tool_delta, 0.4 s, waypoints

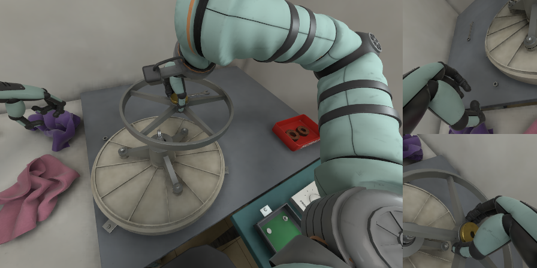R -33 222 286, 1 100 1, -45 0 89, 35, tips 13 14 104, 19 61 105, 6 63 106. L -329 298 264, 0 100 0, -51 0 -86, 11, tips 15 -23 90, 14 -56 92, 5 -37 62. Base. Head -30 38. Camera 435, 8 75 65, 99 -11 0

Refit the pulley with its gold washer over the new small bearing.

R552478503500500500485t503533489i499485496m498482493 L500500500500500500501t500500500i500500500m500500500 B500500500 E499500
